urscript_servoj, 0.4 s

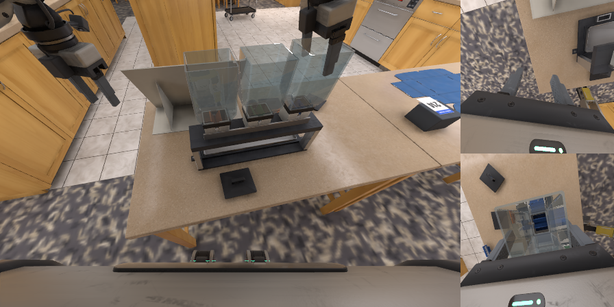R joints 115 28 -105 74 -84 102 120, 534 -219 1114, 7 -30 -95, -98 -21 0, 96. L joints 85 59 -69 94 -91 107 21, 459 330 1051, 0 0 -100, -22 -98 0, 56. Torso joints 429. Base. Head 0 54. Camera 113 0 1292, 58 0 -81, 0 -100 0
servoj([2.0003, 0.4810, -1.8406, 1.2900, -1.4607, 1.7762, 2.0877]) # right
rq_move(33) # right
servoj([1.4856, 1.0325, -1.2005, 1.6387, -1.5951, 1.8659, 0.3708]) # left
rq_move(124) # left
set_torso([0.429])
set_base([0.000, 0.000, 0.0000])
set_head([0.0000, 0.9496])

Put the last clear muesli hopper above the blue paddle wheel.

servoj([1.9897, 0.4852, -1.8443, 1.3004, -1.4677, 1.7644, 2.0956]) # right
rq_move(1) # right
set_base([0.000, 0.000, 0.0003])
